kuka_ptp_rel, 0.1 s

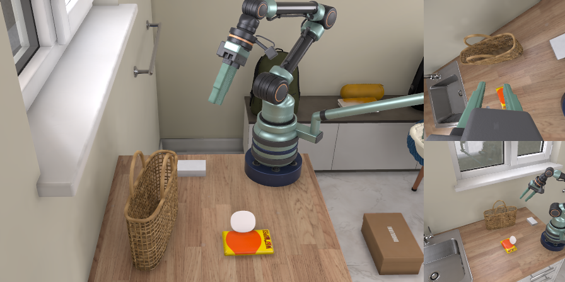R joints 8 -58 137 69 72, 247 -34 339, 53 -7 -84, -84 -19 -51, 32. Camera 1074 596 881, -66 -52 -54, -62 79 0

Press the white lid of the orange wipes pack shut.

PTP_REL {A1 -1.59, A2 1.89, A3 2.48, A4 -1.80, A5 -0.88}
